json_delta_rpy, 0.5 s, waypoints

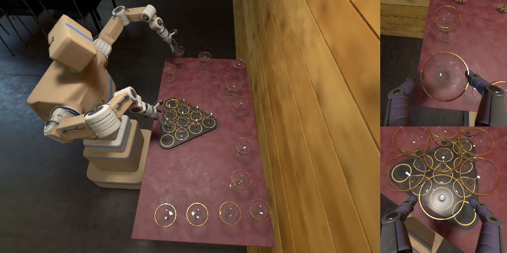R 441 -58 118, 46 27 -84, 50 -86 1, 108, tips 0 -63 146, 0 61 147. L 463 532 147, 53 6 -85, 11 -99 0, 82, tips 0 52 146, 0 -47 147. Base. Camera 617 -687 1009, -3 55 -84, 100 5 0

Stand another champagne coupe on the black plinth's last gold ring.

{"right": {"position": {"x": -13.3, "y": -128.1, "z": 46.2}, "rotation": {"roll": 0.3, "pitch": -0.2, "yaw": -10.0}, "thumb": {"thumb_x": 0.0, "thumb_y": -0.2, "thumb_z": -0.1}, "index": {"index_x": 0.0, "index_y": 1.4, "index_z": -0.1}}, "left": {"position": {"x": 11.0, "y": -98.4, "z": 88.6}, "rotation": {"roll": 0.1, "pitch": 0.0, "yaw": -18.5}, "grip": 0.53, "thumb": {"thumb_x": 0.0, "thumb_y": -14.4, "thumb_z": -0.7}, "index": {"index_x": 0.0, "index_y": 20.0, "index_z": -2.0}}, "base": {"forward": -0.2, "left": 0.2, "turn_left": 0.0}}
